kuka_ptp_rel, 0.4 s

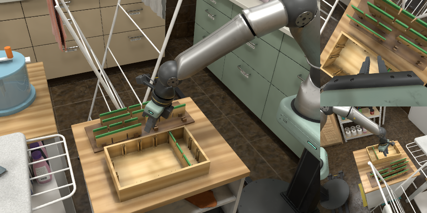R joints -11 40 -25 92 12 37 35, 653 -105 107, 24 -18 -95, -76 -64 -7, 22. Torso joints 526. Camera 916 617 787, -30 -73 -61, -93 38 0

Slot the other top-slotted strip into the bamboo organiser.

PTP_REL {A1 10.15, A2 1.04, A3 8.46, A4 -3.70, A5 -0.67, A6 -3.54, A7 -18.74}
